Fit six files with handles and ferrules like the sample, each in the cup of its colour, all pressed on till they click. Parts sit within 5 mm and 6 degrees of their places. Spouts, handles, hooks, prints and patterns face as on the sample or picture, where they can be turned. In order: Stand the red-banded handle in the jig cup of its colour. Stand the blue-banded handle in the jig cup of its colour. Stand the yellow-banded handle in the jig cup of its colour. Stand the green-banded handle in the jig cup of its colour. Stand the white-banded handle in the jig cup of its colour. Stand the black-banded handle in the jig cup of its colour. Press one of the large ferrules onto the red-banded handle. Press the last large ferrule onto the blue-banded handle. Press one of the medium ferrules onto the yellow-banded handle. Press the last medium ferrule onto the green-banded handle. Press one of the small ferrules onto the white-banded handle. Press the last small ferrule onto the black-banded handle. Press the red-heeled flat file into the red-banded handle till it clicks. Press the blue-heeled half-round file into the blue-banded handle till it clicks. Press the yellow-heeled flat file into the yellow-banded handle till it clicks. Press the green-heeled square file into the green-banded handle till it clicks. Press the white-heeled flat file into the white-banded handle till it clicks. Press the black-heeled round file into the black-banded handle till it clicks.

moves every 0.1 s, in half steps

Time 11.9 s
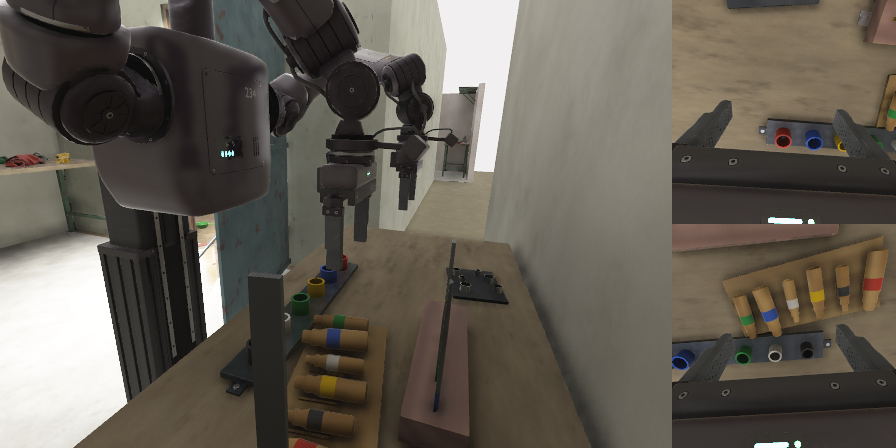C517 R504546364500600500466500406110e453430326 L542546448500600500466500406110e503454507

R498498499 L498498499
R498496499 L498496499
R498490499e504492501 L498488499e503490497
R498480499e504480501 L498478499e503478497
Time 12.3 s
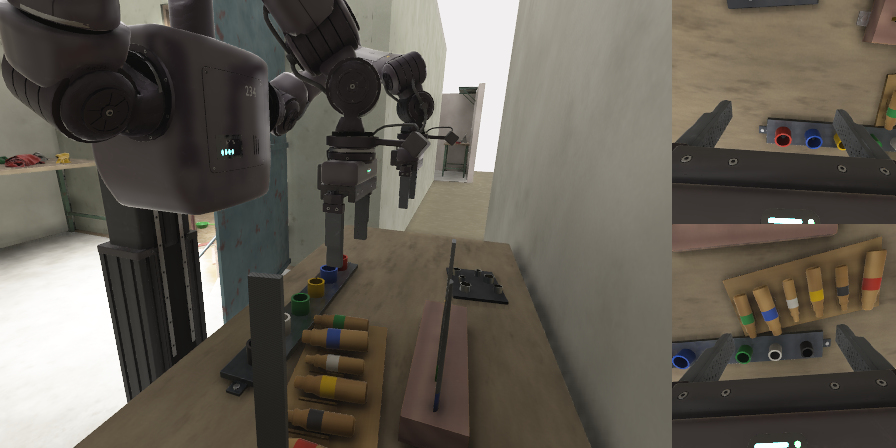C517 R504544364500600500466500406110e453429326 L542544448500600500466500406110e503453507

R496470499e504470501 L498468499e503468497
R496462499e504464501 L496462499e503460497
R498454499e502458499 L496454499e501456498
R498446499e496456501 L498446499e499454496
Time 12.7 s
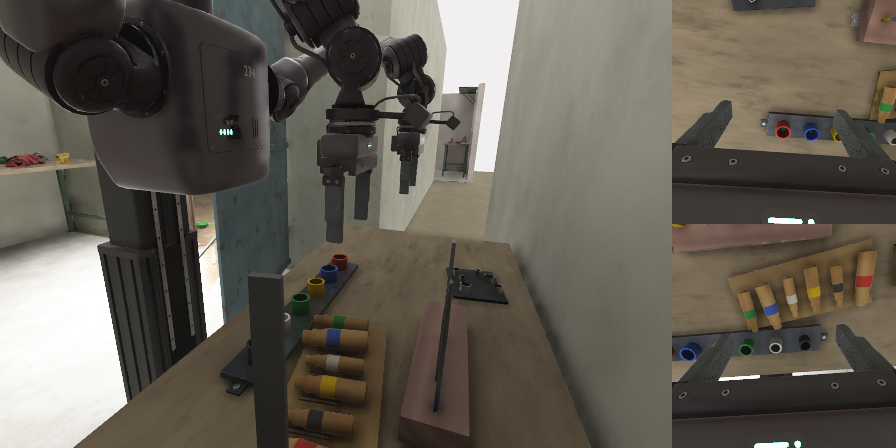C517 R504535364500600500466500406110e453421326 L542535448500600500466500406110e503445508

R498448499e496458501 L498448499e499454496
R498456499e502462499 L498454501e501458496
R498464499e506464500 L498462501e505462496
R498462499e506462500 L498462499e505460496
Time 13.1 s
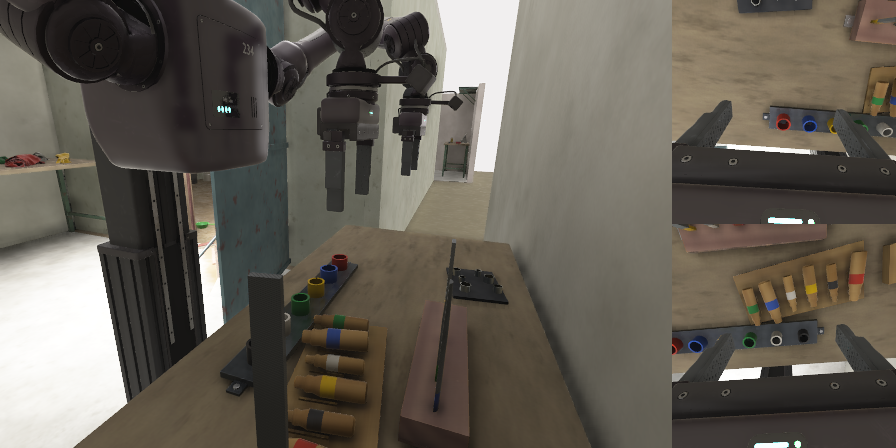C517 R504526364500600500466500406110e452412326 L542526448500600500466500406110e502435508

R498460499e504460501 L498458499e503458497
R498456499e502460501 L496456499e503456495
R496460499e504460501 L496458499e503458495
R496458499e504460501 L496458499e503458497
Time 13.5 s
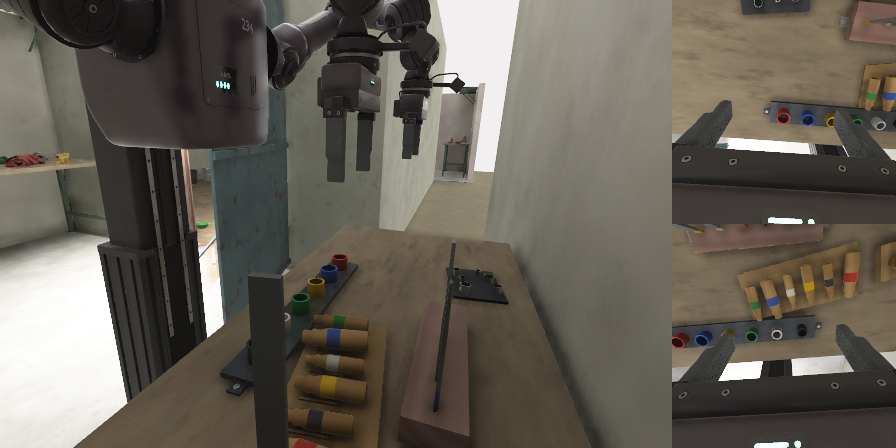C517 R504516364500600500466500406110e452403326 L542516448500600500466500406110e502426508

R498456499e502460501 L498456499e503458497
R498458499e504462501 L498458499e503458495
R498460499e504462501 L498458499e503458495
R498462499e506462500 L498460499e505460496
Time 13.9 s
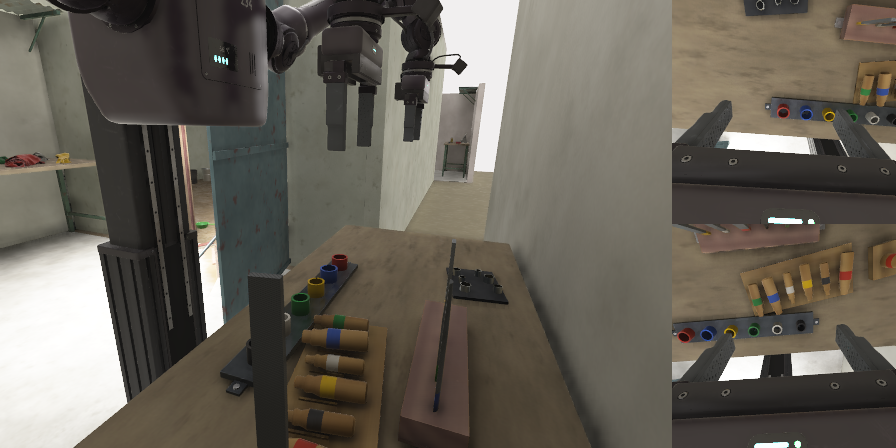C517 R504507364500600500466500406110e452394326 L542507448500600500466500406110e502417508

R498458499e504460501 L498458499e503458497
R496458499e502460501 L498458499e503458495
R496462499e504462501 L496460499e503460495
R498462499e504462501 L496460499e503460497
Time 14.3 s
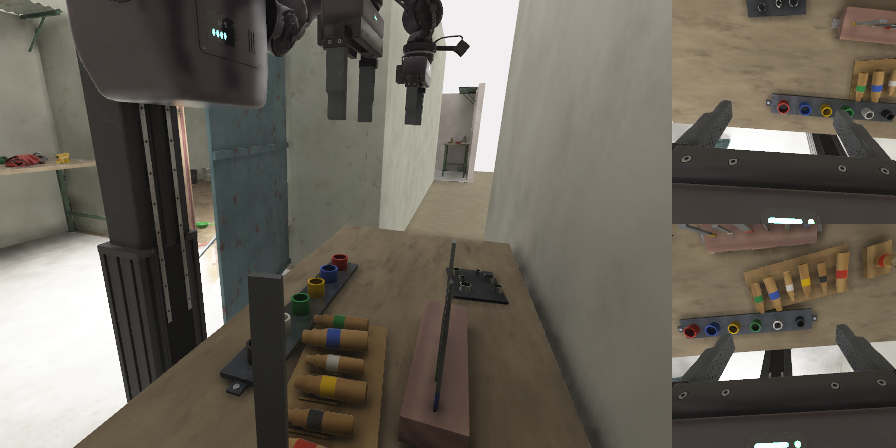C517 R504498364500600500466500406110e452385326 L542498448500600500466500406110e502408508

R498458499e504462501 L498458499e503460497
R498460499e504462501 L498460499e505460495
R498462499e504462501 L496460499e503460495
R496466499e507464502 L496464499e505460496
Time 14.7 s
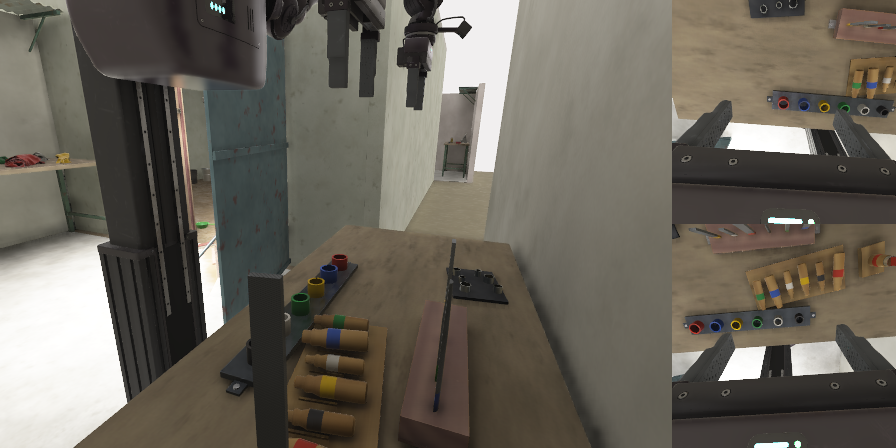C517 R504490364500600500466500406110e452376326 L542490448500600500466500406110e502400508

R496472499e513466501 L496472499e507464496
R498482499e511478501 L498482499e507476496
L498492499
hold
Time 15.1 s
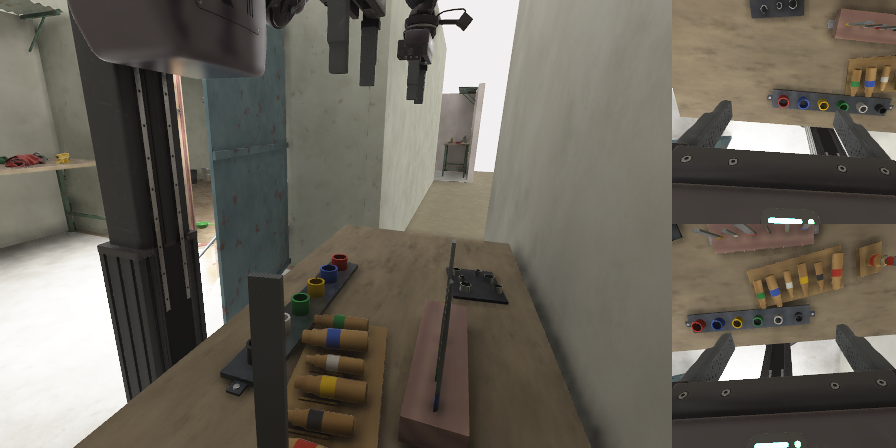C517 R504487364500600500466500406110e453371326 L542487448500600500466500406110e503395508

hold
hold
hold
R495504495499506498460
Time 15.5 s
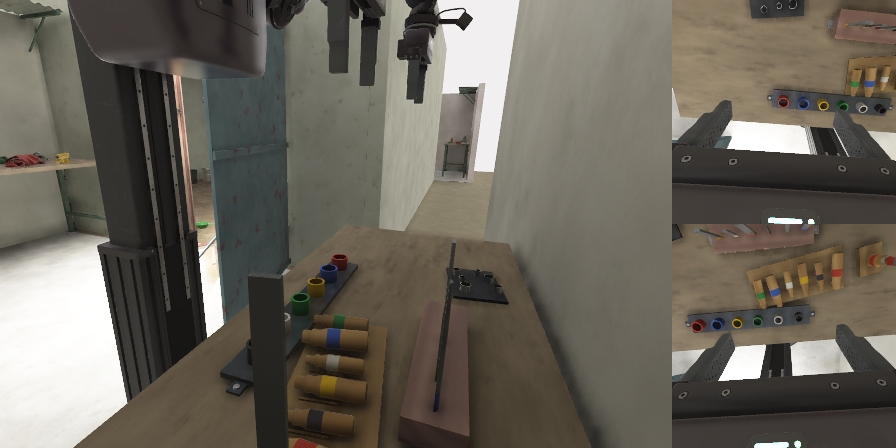C517 R504487364500600500466500406110e453371326 L542487448500600500466500406110e503395508

R493512491499514496460
R494524487499524496460e517518479
R493532483500532494500e524530466
R492536479500536492460e522528469
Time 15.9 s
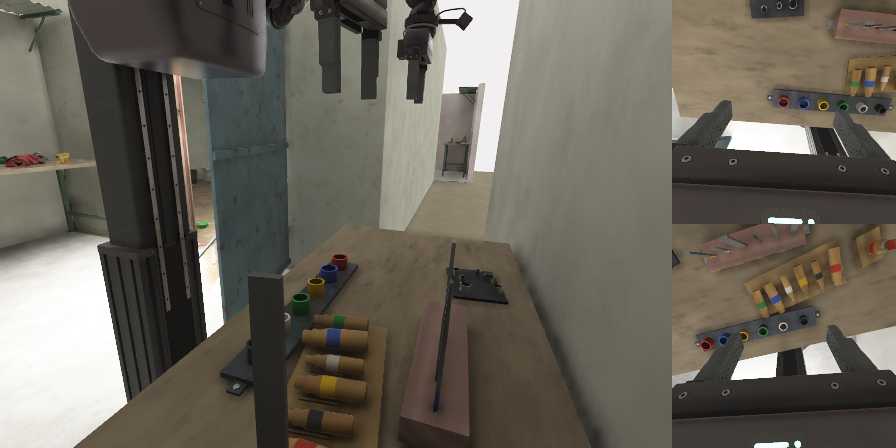C517 R504493362504600499448501415083e456375322 L542487448500600500466500406110e503395508

R492536479500536492460e519524478
R493536481500536492472e522536469
R491536482500536492500e525550456
R493536481500536492500e523558450
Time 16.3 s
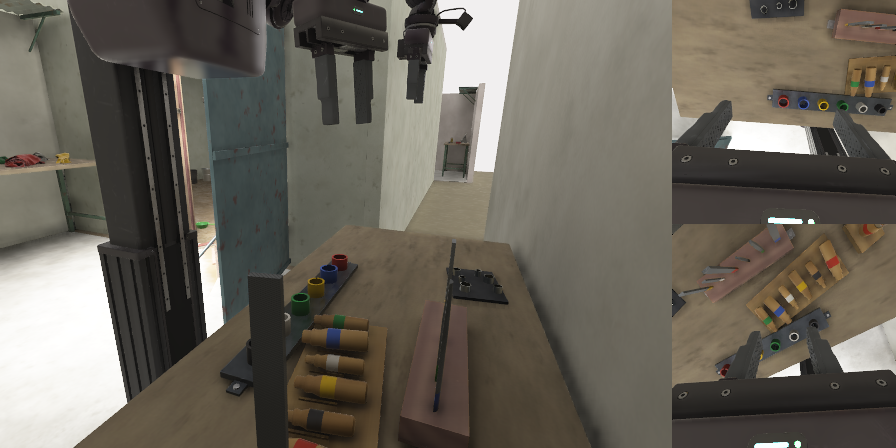C517 R502501357509600497426505433048e460382314 L542487448500600500466500406110e503395508

R493536481502536491500e519562451
R493536481502536491500e516566452
R492534479502536491500e512558461
R493534481502536491500e509558464
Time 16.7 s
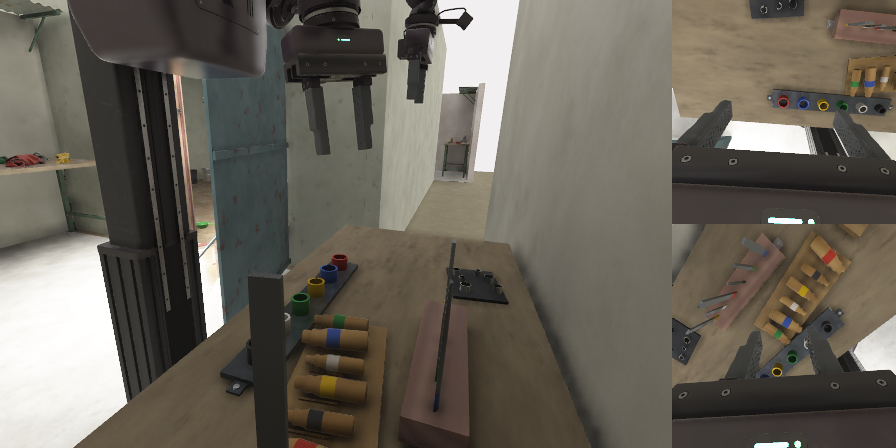C517 R502509353514599495411511456048e463396304 L542487448500600500466500406110e503395508

R493536481504534491500e504566462
R493536481504534491500e500564465
R493536481504536491500e498560469
R493536481504536491500e494560473
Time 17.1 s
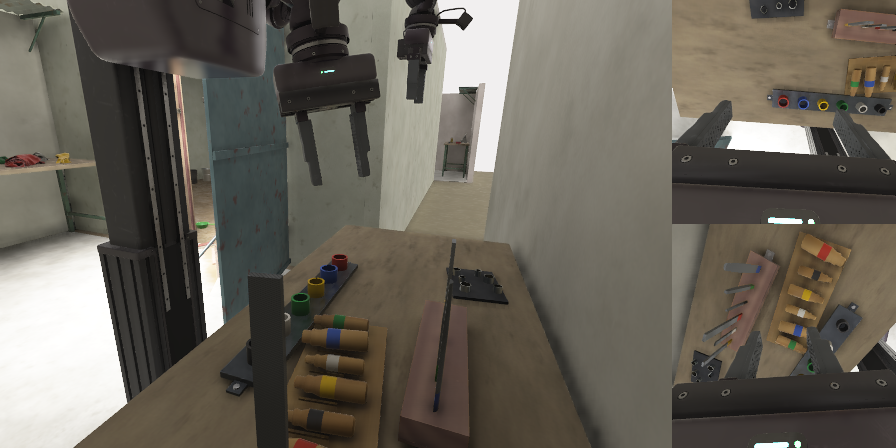C517 R501517350519598494404517478048e464409296 L542487448500600500466500406110e503395508

R493536481506536490500
R493536481505534488500
R493536483505534488500e488540480
R493534483507536490500e481552476
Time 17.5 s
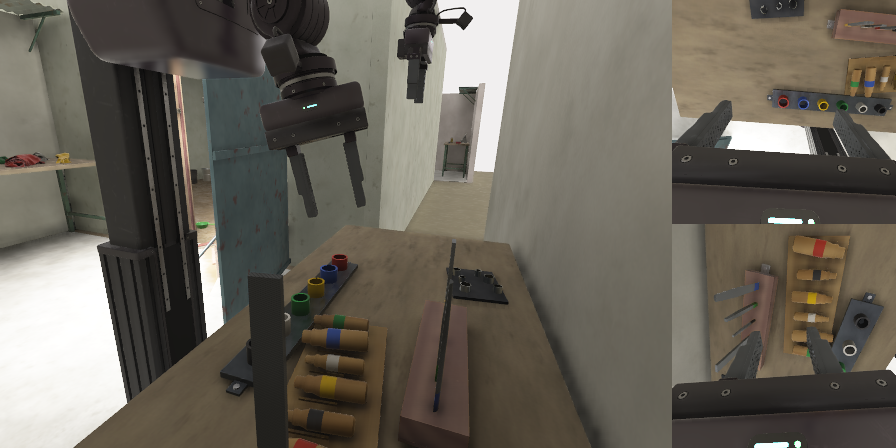C517 R500525346524597492403525505048e461419292 L542487448500600500466500406110e503395508

R493534481507536490500e482548480
R493536481507534490500
R493536481507534490500e479542483
R493536481507534490500e472548481
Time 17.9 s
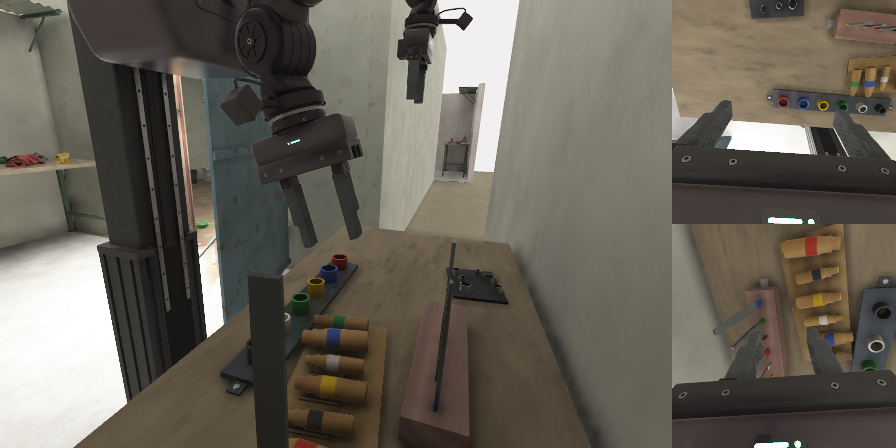C517 R499534341530595489412531536048e457429288 L542487448500600500466500406110e503395508

R493536483509534489500e468542484
R493534483509534487500
R493534483509534487500e465538487
R493536483511532489500e454540484
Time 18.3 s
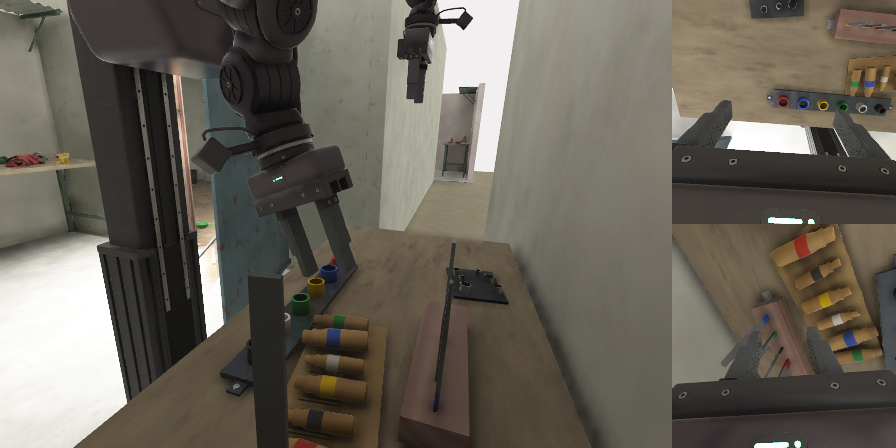C517 R498542337535593488428535560048e449438284 L542487448500600500466500406110e503395508

R493536481511532489500e459530487
R493534481511534489500e467526495
R493534483511532489500
R495536483511532487500e463528494
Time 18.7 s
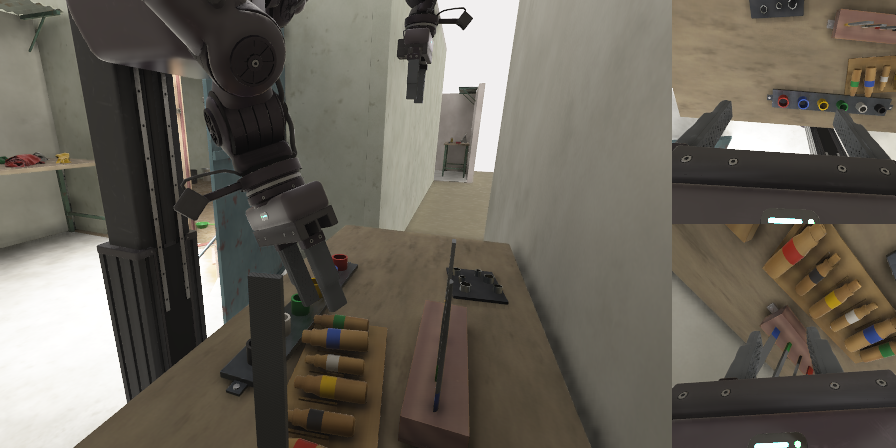C517 R497551333539591486448535578048e441444282 L542487448500600500466500406110e503395508

R493536483513532486500e462528496
R493534483513532488500e472522497
R493534483513532488500e475524501
R495536483515532485500e473526501
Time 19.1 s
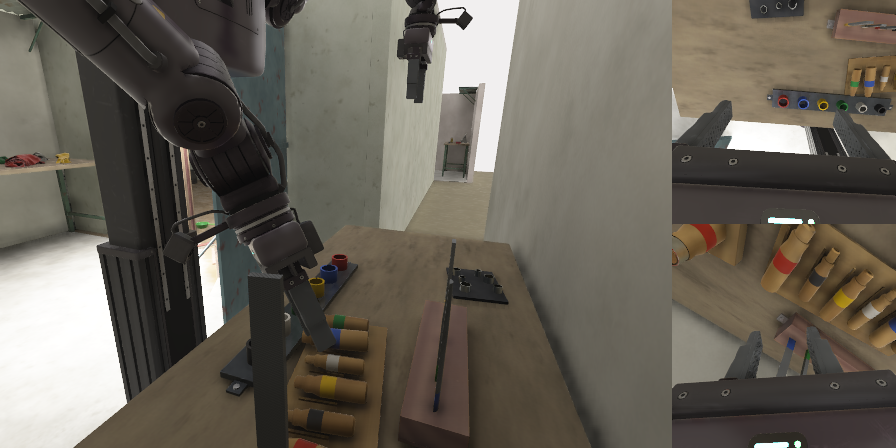C517 R496559329544588484473530592048e434450282 L542487448500600500466500406110e503395508

R493536483515532485500e480526503
R493534483515530485500e491522505
R493534483515530485500
R493534483515530487500
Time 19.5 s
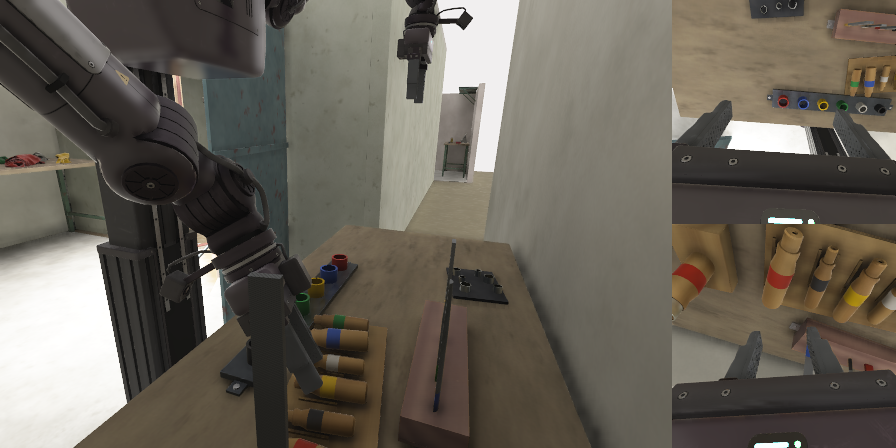C517 R494567325549585483499520598048e431455283 L542487448500600500466500406110e503395508

R496534485515530487500
R496534485517530485500
R494534485517530485500
R491530484515526487500
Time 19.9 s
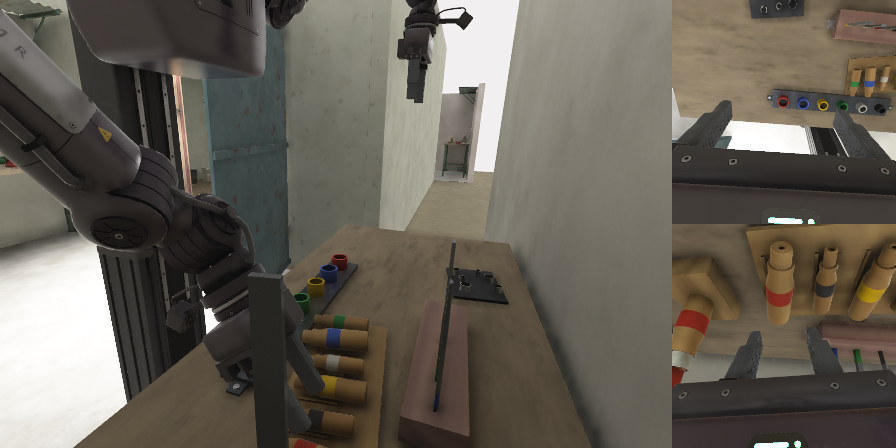C517 R494575321554582482523507597048e430460284 L542487448500600500466500406110e503395508

R494526487514522490500
R496518493509516493500
R497510497505510495500
hold
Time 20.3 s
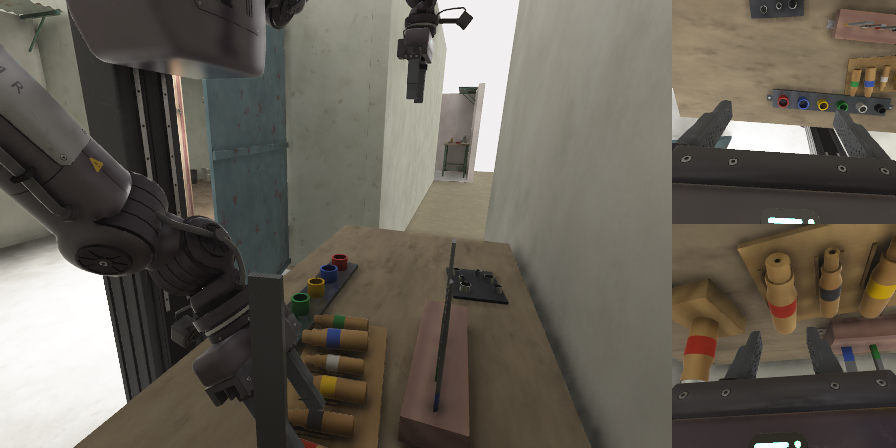C517 R493579320556581481533500594048e430464286 L542487448500600500466500406110e503395508

R498500501
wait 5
R496498501
hold
hold
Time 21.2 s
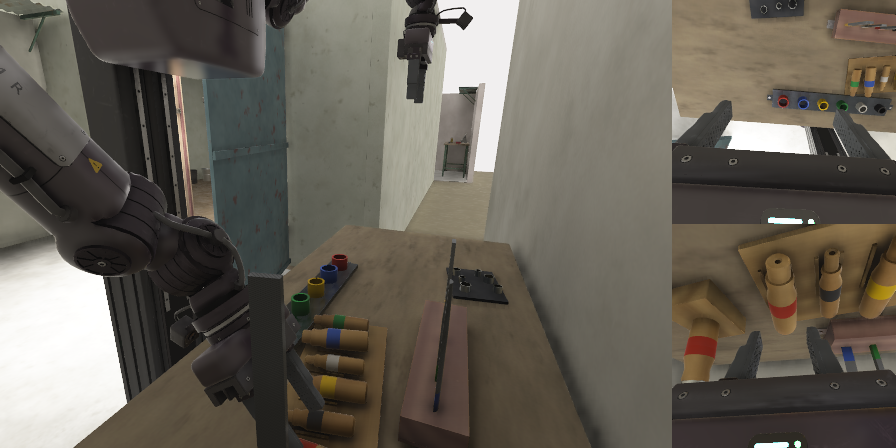C517 R493578320556581481533500594048e430464286 L542487448500600500466500406110e503395508

hold
R500510500
R502522501
R504530501
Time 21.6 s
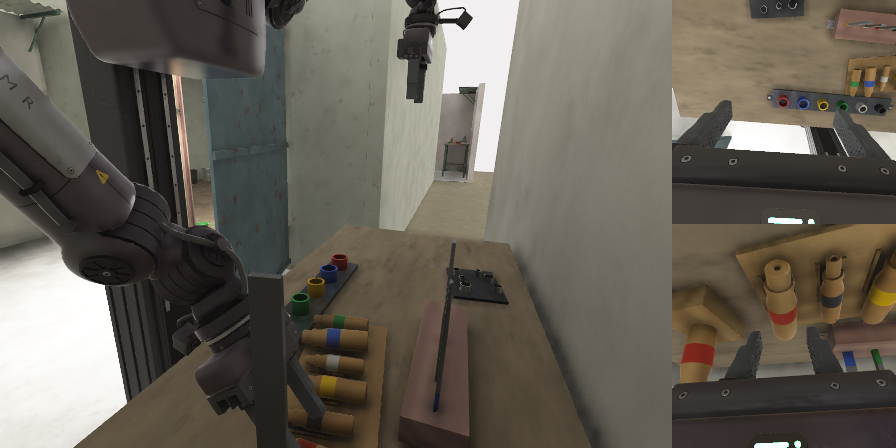C517 R493581320556581481533500594048e431465287 L542487448500600500466500406110e503395508

R504536499
R502532501
R499526502
R498520501
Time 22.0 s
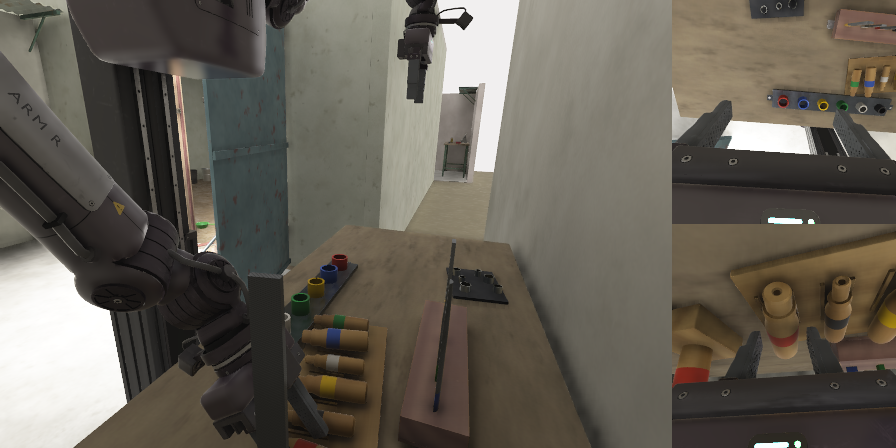C517 R494589320556581481533500594048e434470289 L542487448500600500466500406110e503395508

R498516501
R498510499
R498506501
hold
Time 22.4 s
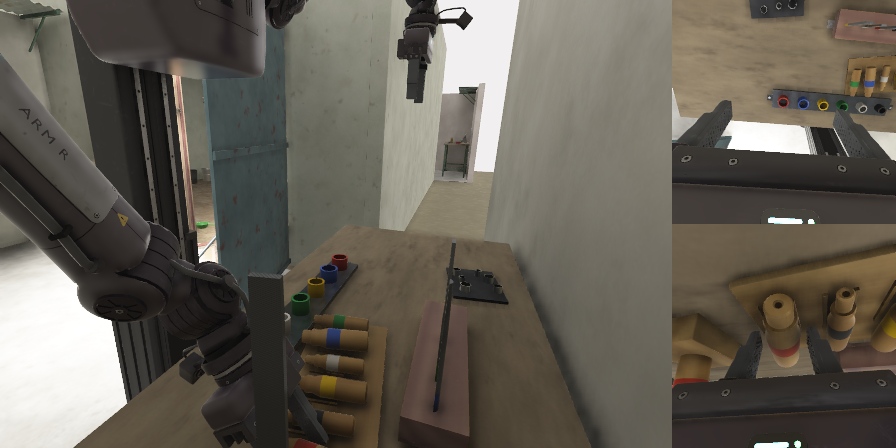C517 R494591320556581481533500594048e435472291 L542487448500600500466500406110e503395508

hold
R498498501500500500460
R498498501500500500460
R498498501500500500460
hold
R498498501500500500467
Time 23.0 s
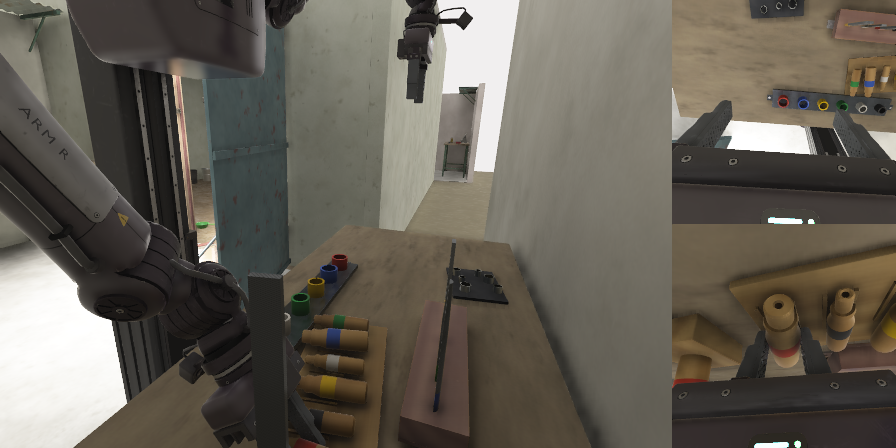C517 R494591320556581481533500594033e435472291 L542487448500600500466500406110e503395508

hold
hold
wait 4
R498486501
R499472502
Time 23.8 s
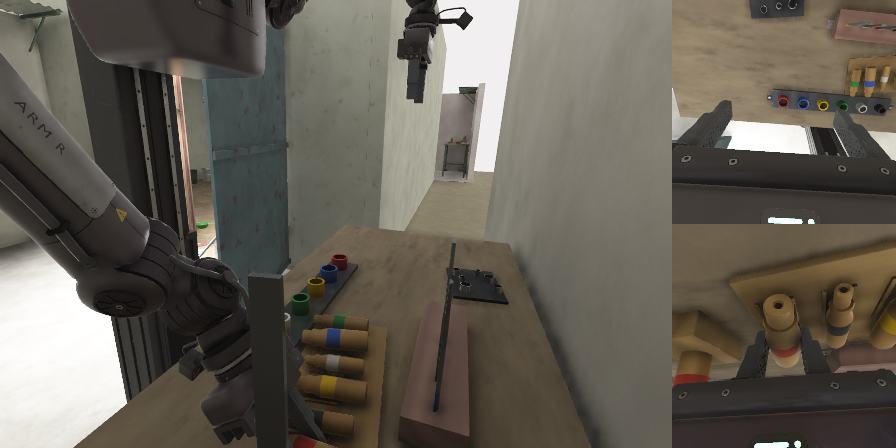C517 R494589320556581481533500594032e434471290 L542487448500600500466500406110e503395508

R500458508504502499500
R499448517508504498500e489468482
R501448533514508498500
R501456549520512497500
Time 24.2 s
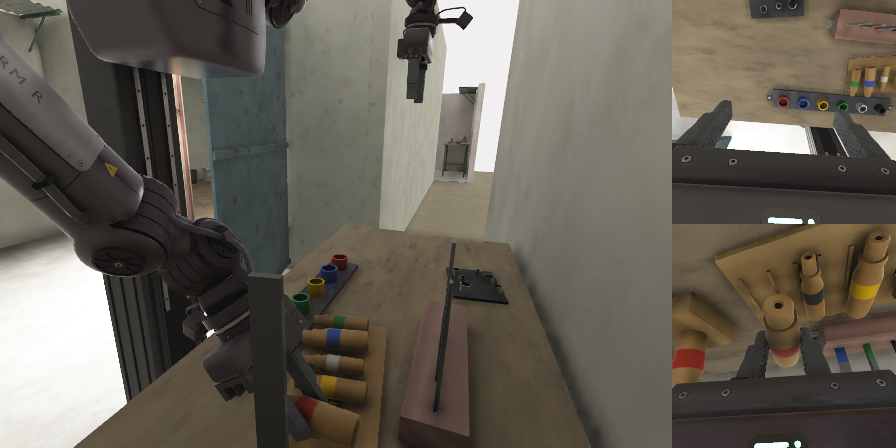C517 R495579325556582485537492592032e431465287 L542487448500600500466500406110e503395508

R503464563526516495500
R502470572530518496500
R503472578532518497500
R503472578533518499500
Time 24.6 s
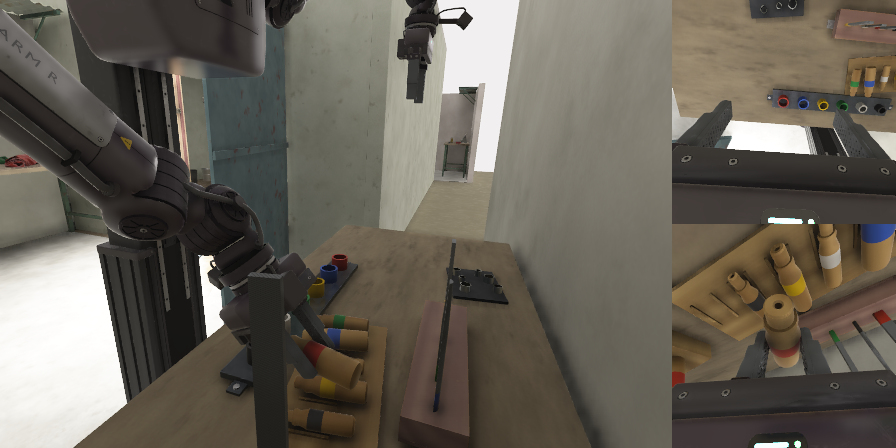C517 R495572341556582496549470582032e430466287 L542487448500600500466500406110e503395507

R503472578531518500500
R503474578531518500500
R502478581534518501500e513516511
R503480578534518503500e518518514
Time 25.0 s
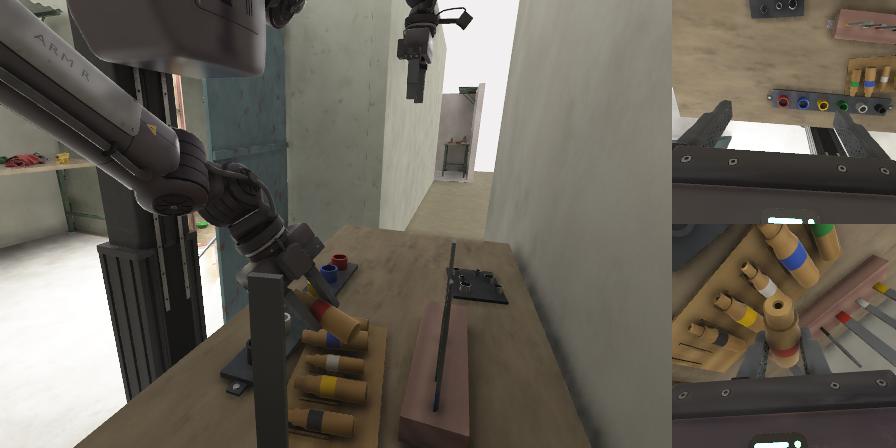C517 R496567356556582507558454567032e431469289 L542487448500600500466500406110e503395507

R503484578532518503500
R502488581532518503500
R502490581533518505500
R502492581531518506500
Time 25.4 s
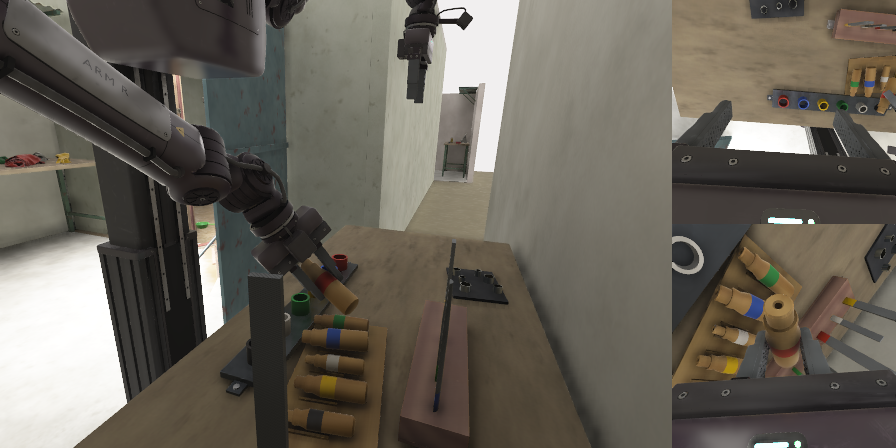C517 R498565376555581521570442542032e434475293 L542487448500600500466500406110e503395507

R502496581531518508500
R502498581531518508500
R504496580531516508500
R502498581530516510500e516534535
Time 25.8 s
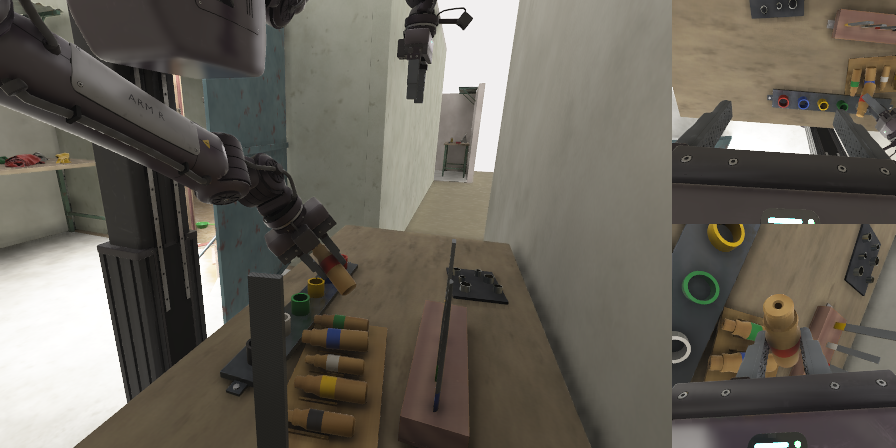C517 R499564394553578532578439518032e436483300 L542487448500600500466500406110e503395507

R502498581530516512500e517534539
R502498581530516512500e511534540
R502498581531516514500e506534544
R502500581531516514500e505534546
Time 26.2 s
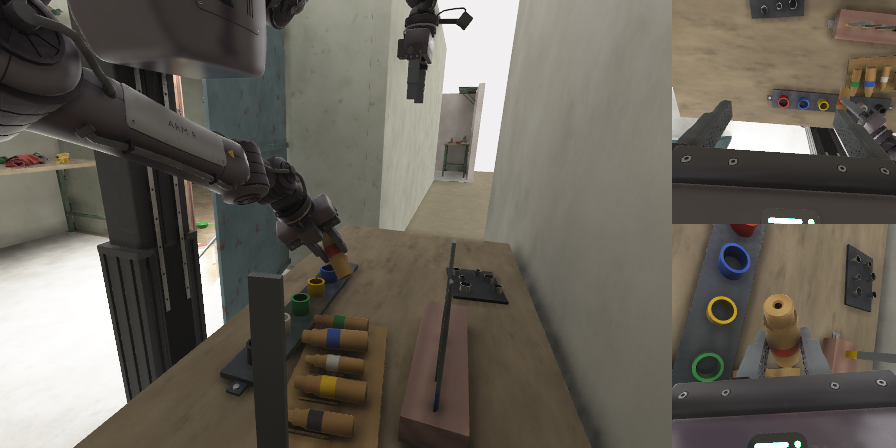C517 R500564410551575542584445497032e439491309 L542487448500600500466500406110e503395507

R501502579531516514500e505532548
R499502579529516515500
R501504579530516517500
R501506579530514517500
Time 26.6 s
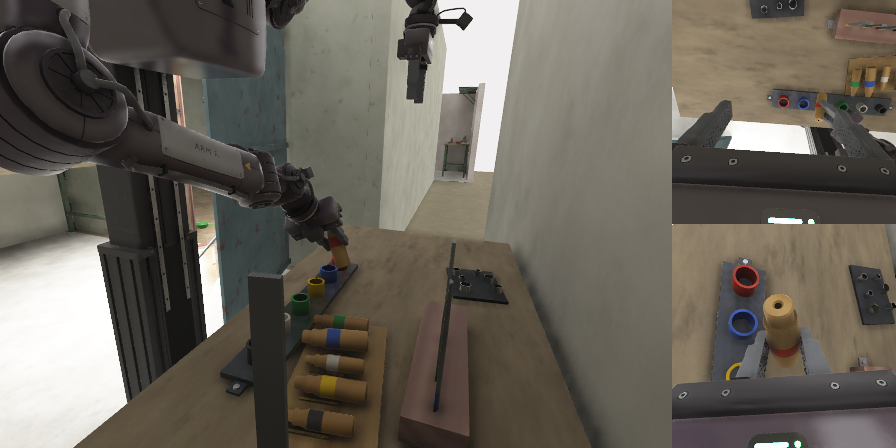C517 R501566430547569554588461472032e439498321 L542487448500600500466500406110e503395507

R501506577528512519500
R501506579528514519500
R501506579528514519500
R501508577528512519500
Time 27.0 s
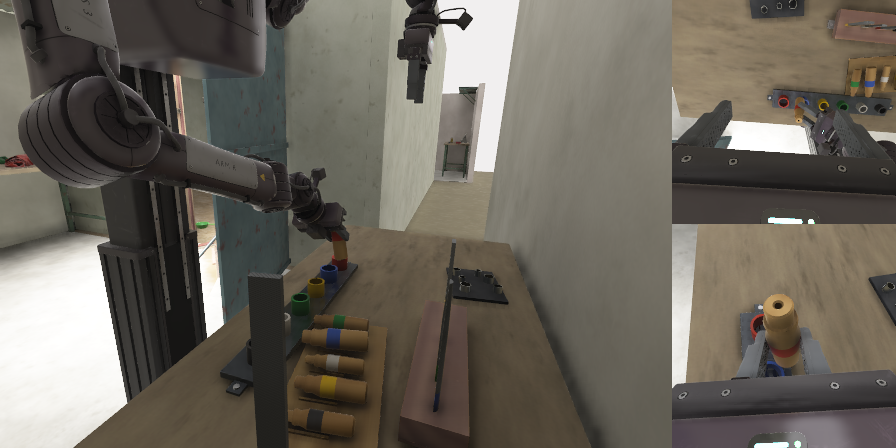C517 R502567448544563564589482457032e439504335 L542487448500600500466500406110e503395507

R500506566524510520500
R499504556519508517500
R499502540513506511500e510502535
R498502523508504506500e508500521
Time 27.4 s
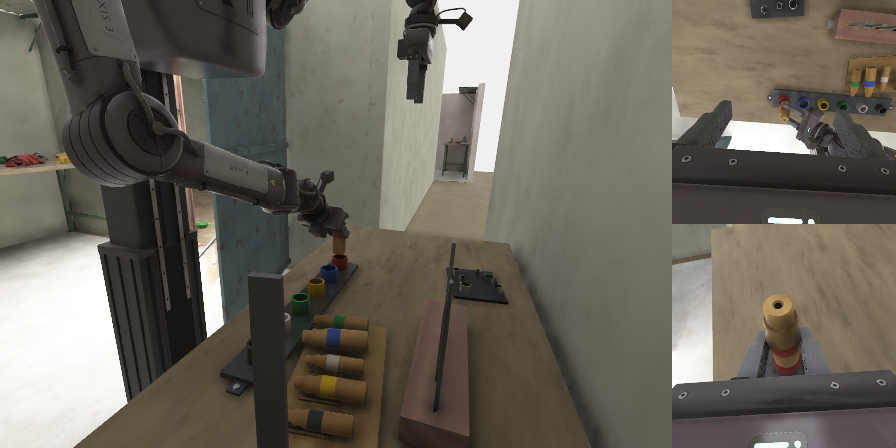C517 R502569460540559570587498451032e439506345 L542487448500600500466500406110e503395507

R498500509505500503500
hold
R497498497500500500500
hold
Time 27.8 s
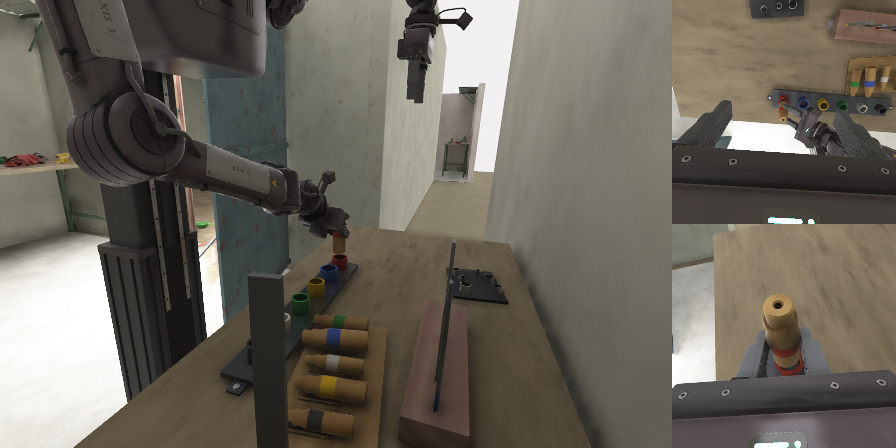C517 R502569460540559571587500451032e439506347 L542487448500600500466500406110e503395507

hold
R499504498
R501512496
R501514496
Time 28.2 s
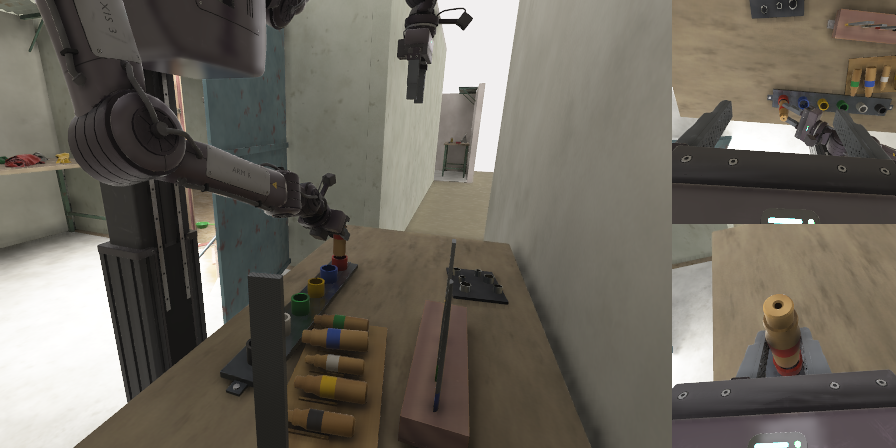C517 R502570460540559571587500451032e439506347 L542487448500600500466500406110e503395507

R499516496
R498520499
R496524501
R496528499
